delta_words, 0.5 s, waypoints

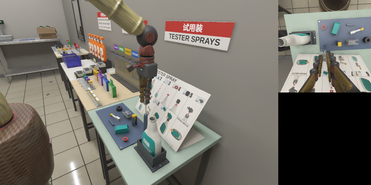R 31 342 599, 0 100 0, -52 0 85, 12. Camera 548, 0 46 89, 100 0 0

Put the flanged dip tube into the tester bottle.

R right 1 up 155 near 11 ccw 11 close 2
